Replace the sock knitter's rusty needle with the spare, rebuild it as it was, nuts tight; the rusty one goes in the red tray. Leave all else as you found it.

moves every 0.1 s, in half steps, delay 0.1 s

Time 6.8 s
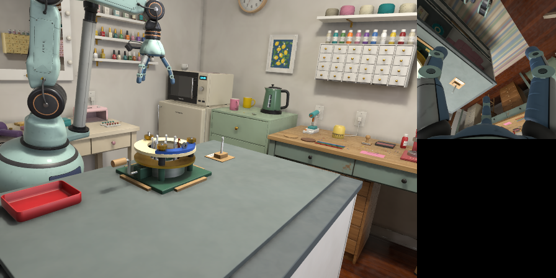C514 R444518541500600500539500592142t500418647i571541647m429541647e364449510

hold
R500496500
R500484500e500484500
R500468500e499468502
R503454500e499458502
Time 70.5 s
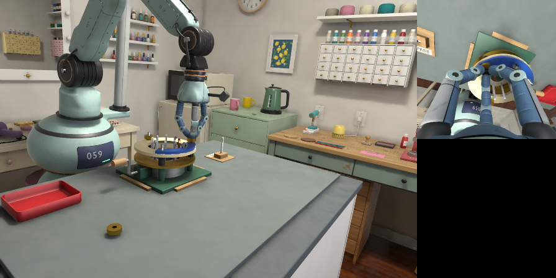C514 R490548455500600500432500426009t500487647i511507646m489505646e429438492

R500508500500386500500
R500508500499388502500i501500501m500504501
R500508500499388502500i502500501
R500508500501388503500m500505501
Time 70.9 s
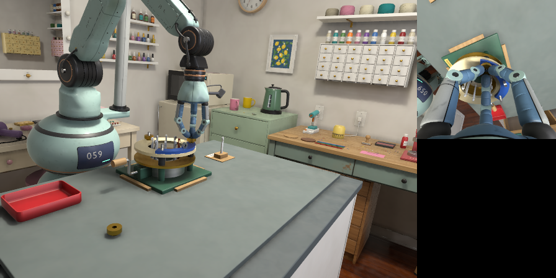C514 R490548455500600499509499400009t500487647i510507646m489505646e429438493

R500508500502388501500
R498508499500386500500
R498508499499388502500
R500508500499388502500t500501499i502499501
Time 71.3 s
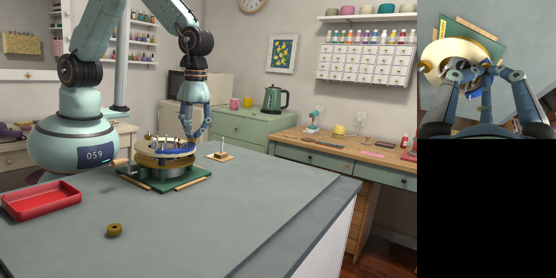C514 R490548455501600500579499439009t500487647i511507646m490506646e429438493

R500508500499390502500m498503502
R498508499499390502500i503499502
R498508499499386502500
R498508499499388502500m497502502
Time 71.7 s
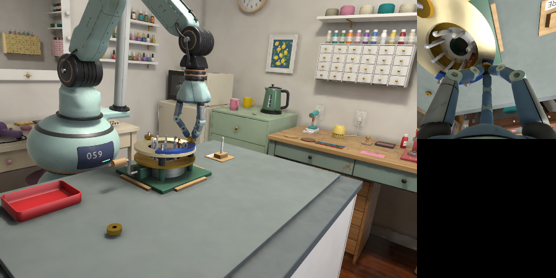C514 R491548455500600500599500517010t500486647i511507646m490507646e429438493

R498508499499388502500
R498508499499388502500
R499508497499388502500
R499508497499388502500m496501501
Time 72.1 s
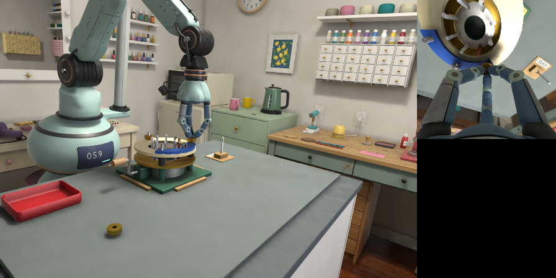C514 R490548455500600500555500584009t500487646i511507647m490508647e429438493

R501508498500388500500i504498501
R501508498500386500500
R501508498498390499500
R501506498498396499500m497500502
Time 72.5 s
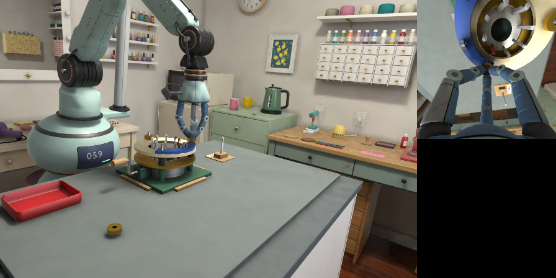C514 R490548455500600501476499597010t500487646i510507646m489508646e429438493

R501498498500432500500
R500490500500480500500i504498502
R500492500500540500500i501500501
R500496500500586500500i498501499m501499499
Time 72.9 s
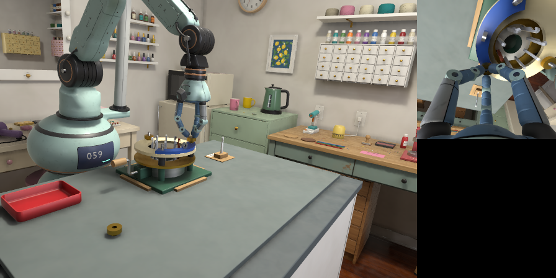C514 R491547455500600500434500575012t500487646i514505648m487507648e428438493

R500500500500608500500i497501499m502499499
R500500500500612500500t500500501m502499499
R500500500500612500500
R500500500500612500500m501500499
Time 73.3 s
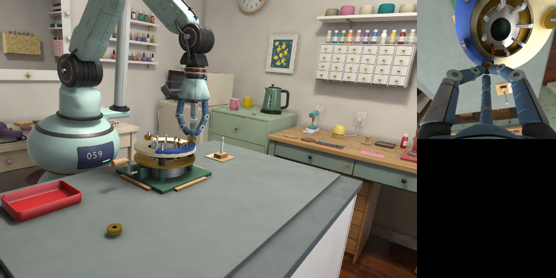C514 R490547455500600500499500600011t500487646i512506647m488507647e428438493

R500500500502610501500
R500500500502610501500
R500500500500610500500
R500500500500612500500
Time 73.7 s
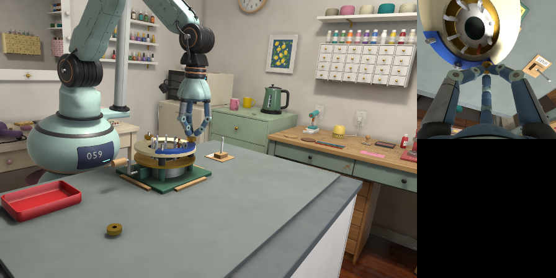C514 R490547455500600500572500569010t500487647i512506647m489506646e428438493

R500500500500614500500
R500500500500612500500
R500500500501612498500
R500500500501610498500
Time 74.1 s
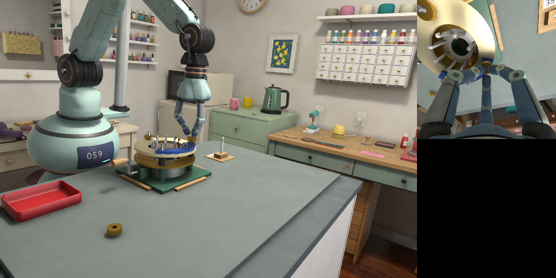C514 R490547455500600500600500493010t500487647i512506647m489506646e428438493

R498500499500612500500
R500502500502612501500
R500502500500610500500
R500500500500612500500
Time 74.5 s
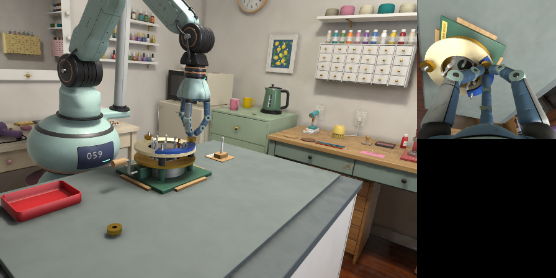C514 R490547455500600500563500422010t500487647i512506647m489507646e428438493

R500498500501612498500
R500500500501610498500
R500500500500612500500
R500500500500610500500
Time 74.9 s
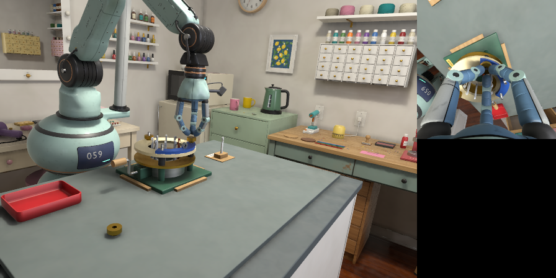C514 R490547455500600500485500401010t500487647i512506647m489507646e428438493

R500500500500610500500
R500500500500610500500
R500500500500610500500
R500500500500604500500
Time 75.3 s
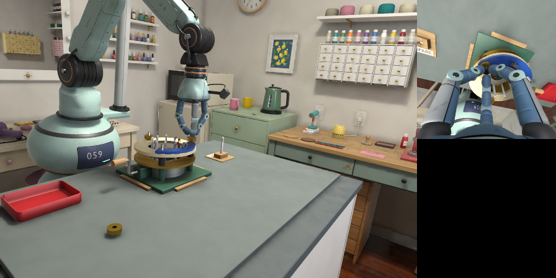C514 R490547455500600500417500444010t500487647i512506647m489507646e428438493

R500500500500566500500
hold
hold
hold
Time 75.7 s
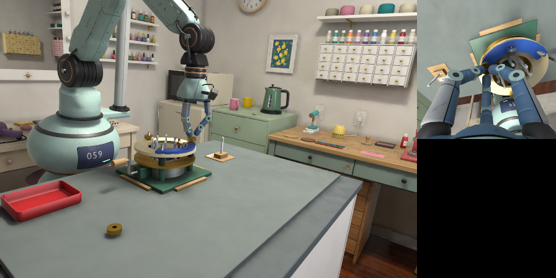C514 R490547455500600500400500491010t500487647i512506647m489507646e428438493

R500510500
R500518500500492500500
R500514500500454500500
R499508502500414500500
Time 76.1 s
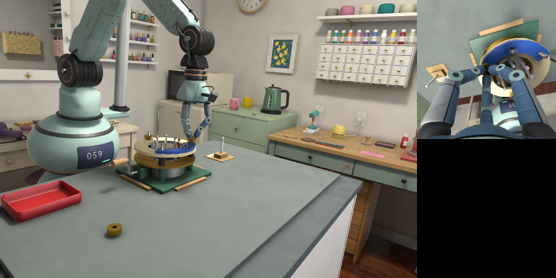C514 R490548454500600500401500488009t500487647i511507647m489506646e429438493

R499508502500392500500
R500508500502390501500
R500508500502390501500m500502501
R499508502500388500500i502499501
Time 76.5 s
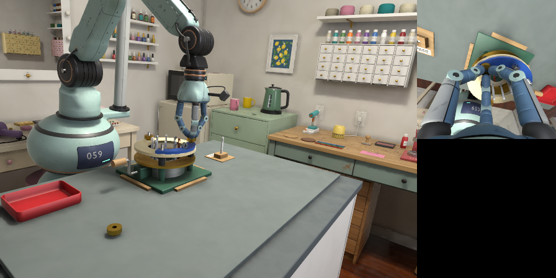C514 R490548454500600500433500426009t500487647i510507646m489505646e429438493

R499508502500388500500t500500499
R499508502499386502500i503499501m500503501
R500508500499388502500m499503502
R500508500501388503500
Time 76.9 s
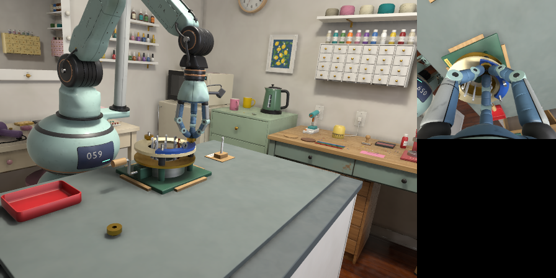C514 R490548455501600499509499400009t500487647i510507646m489505646e429438493

R500508500501386503500m499504502
R499508502502386501500
R497508501500388500500m498505502
R498508499499388502500
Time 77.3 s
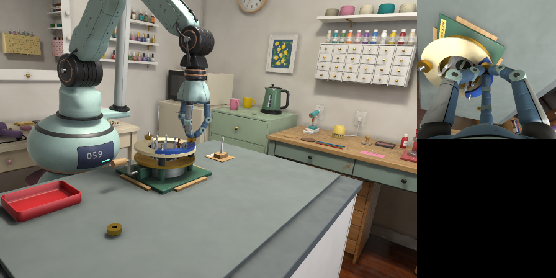C514 R491548455500600500579500439009t500487646i511507646m490505646e429438493

R500508500499388502500m497505502
R500508500499388502500
R497508501499390502500i502499501m496505502
R497508501499388502500i502499502
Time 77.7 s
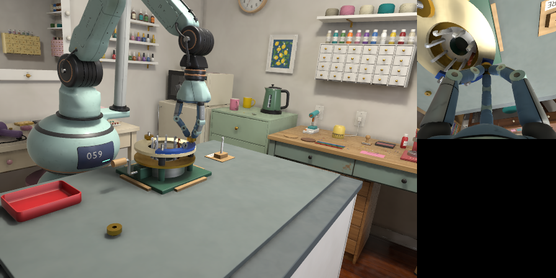C514 R491548455501600500599499517009t500487646i511507646m490506646e429438493

R498508499499386502500
R500508500499388502500i503499502
R500508500499386502500
R499510497499388502500m497502502
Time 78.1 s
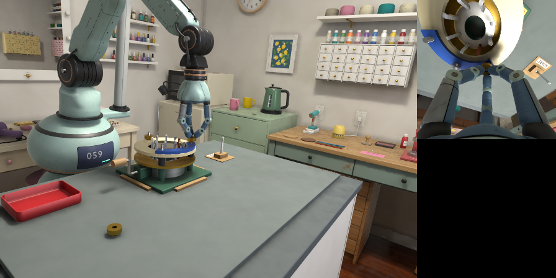C514 R490548455500600500554500584010t500487646i511507647m489508647e429438493

R499510497500386500500
R501510498500388500500
R500510500499388502500
R500508500499394502500i504498501m496501502
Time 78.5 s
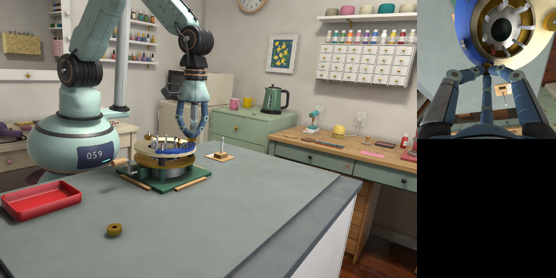C514 R490548455500600500476500597010t500487646i511507647m489508647e429438493

R501500498500434500500
R501492498
R500492500i503500501
Ri499501500m501499499
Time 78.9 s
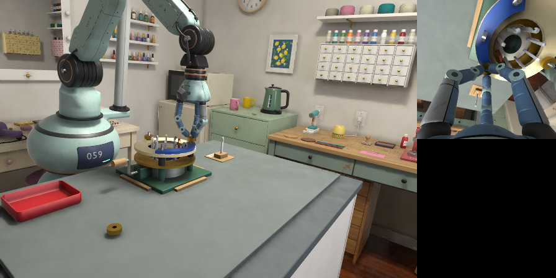C514 R490547455500600500432499573013t500487646i514505647m486508648e429438493

R500498500i497501499m503498498
hold
hold
hold
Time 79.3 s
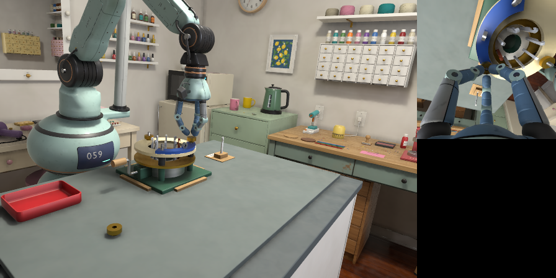C514 R490547455500600500432500573010t500487646i512506647m488507647e428438493

R500502500500544500500t500488500i510506500m490506500
R500502500500590500500
R500500500500608500500
R500500500500610500500i504503500m496502500
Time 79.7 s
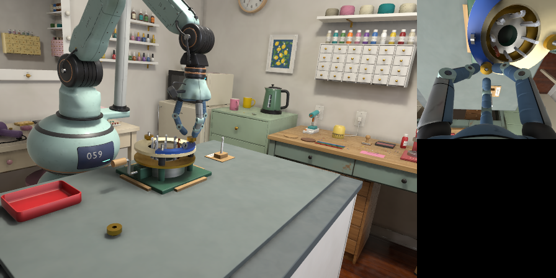C514 R490547455500600500469500595029t500477646i519511647m481512647e428438493

R500500500500610500500
R500500500500610500500
R500500500500608500500
R500504500500604500500
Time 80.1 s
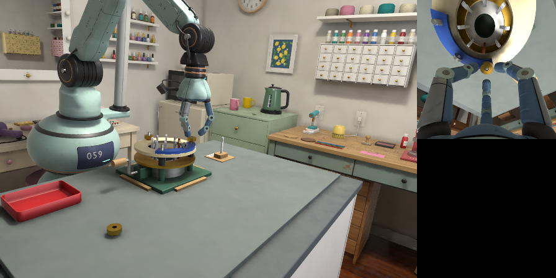C514 R490547455500600500549500587034t500475646i522513647m478513647e428438493

R500518500500564500500
R500530500500524500500
R500522500
hold
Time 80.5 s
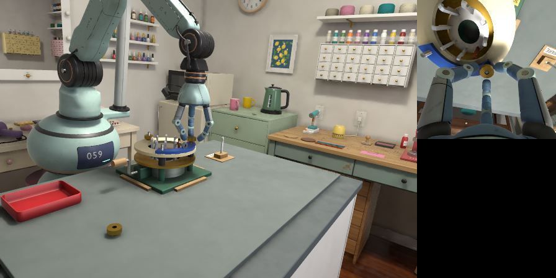C514 R490551455500600500579501562034t500475646i522513647m478513647e430439492

hold
Rt500508500i493496500m507496500
R500502500
hold
Rt500503500i495497499m504497499
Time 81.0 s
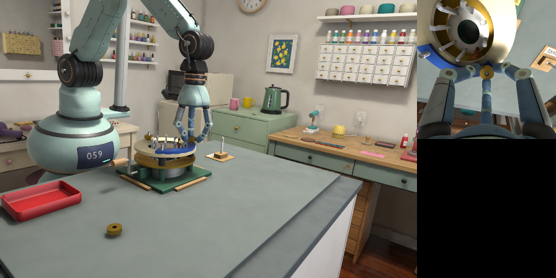C514 R490551455500600500578501562024t500481646i518510647m482510647e430439492

Rt500504500i493496499m506496499
Rt500506500i491494498m508495498
Rt500507498i489493496m510494496
Rt500508497i488492494m512493495
Rt500509495i488492492m513492493
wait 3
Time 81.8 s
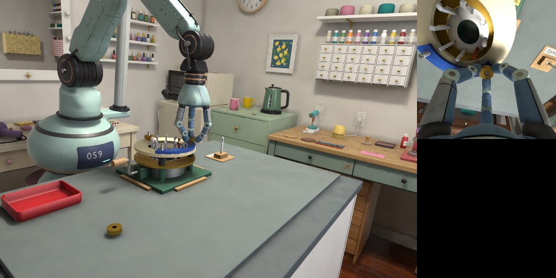C514 R490551455500600500578501562021t500481647i517509647m484509647e430439492

R498500499500462500500
R498500499500424500500
R500500500500410500500
R500500500500412500500
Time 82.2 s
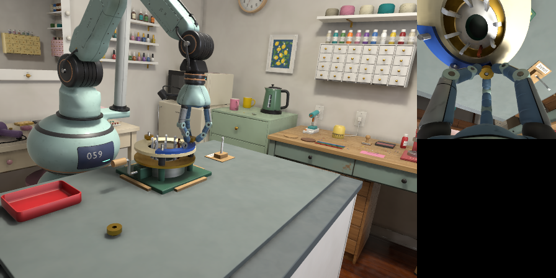C514 R490551455500600500551500586021t500482647i517510647m484510647e430439492

R500498500500408500500
R500498500500408500500
R500498500500408500500
R498496499500416500500
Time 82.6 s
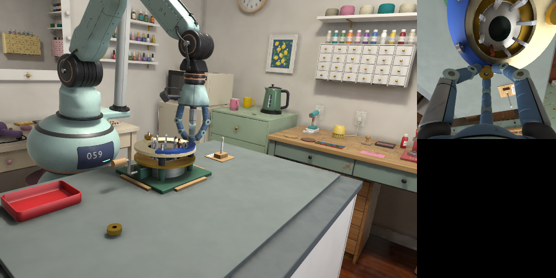C514 R490551455500600500486500599021t500481647i516509647m484509647e430439492

R498492499500448500500
R500488500
R500482500
R500478500500500500500
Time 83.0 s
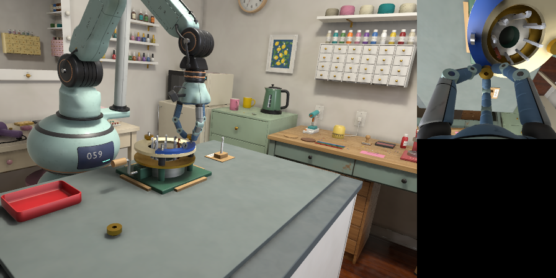C514 R490549455500600500456500590021t500481647i516509647m484509647e429439492

R500482500
hold
hold
R500500500
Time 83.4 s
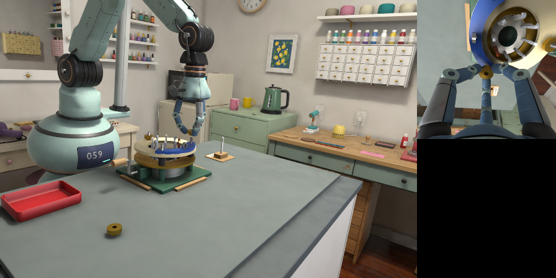C514 R490546455500600500455500590021t500481647i516509647m484509647e428437493

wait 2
R496488470500540500500
R493480438500580500500
R491486414500594500500
R490498401500598500500
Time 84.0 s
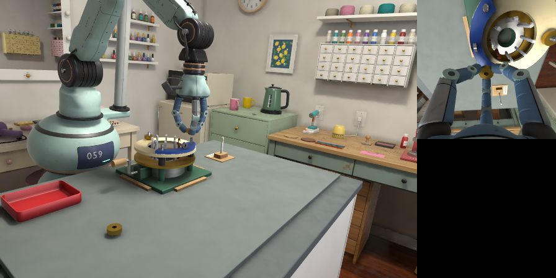C514 R490544449500600500482500598021t500481647i516509647m484509647e428438491

R489508398500598500500
R489514398500596500500
R489520400500596500500
R489524400500596500500
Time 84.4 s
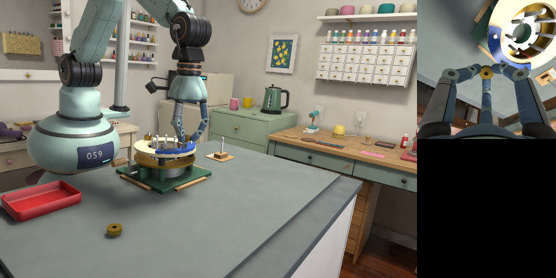C514 R488544427500600501553499585021t500481647i516509647m484509647e430446480

R488530402499598502500
R489536405499598502500
R490544407498596499500
R492552413498596499500
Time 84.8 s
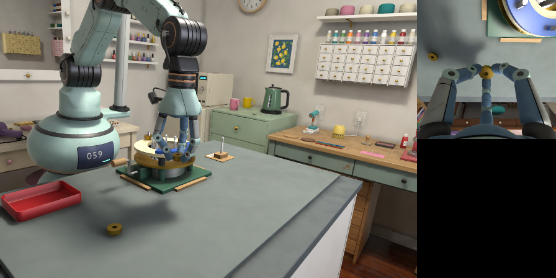C514 R485551406499600501596500529021t500481647i516509647m484509647e432458466

R492562426498596499500
R493572438498598499500
R495570458498598499500
R497562479498590499500
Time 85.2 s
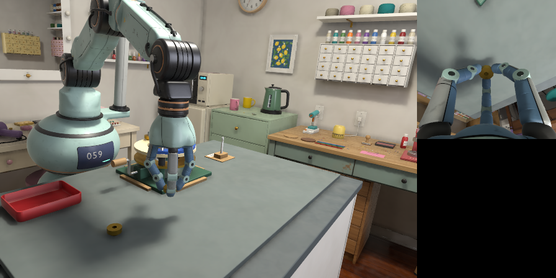C514 R484564389500600501591501458021t500481647i516509647m484509647e434476455

R499546493498558499500
R500534500
R502518501
R502508501
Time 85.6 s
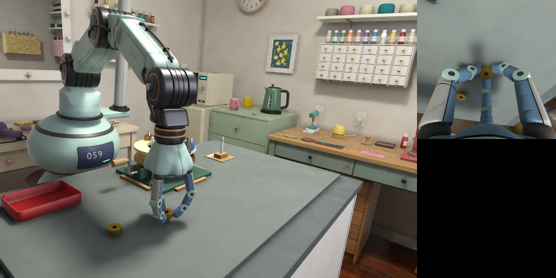C514 R483575386500600500564500424021t500481647i516509647m484509647e435483452

R500504500
R500504500
hold
hold
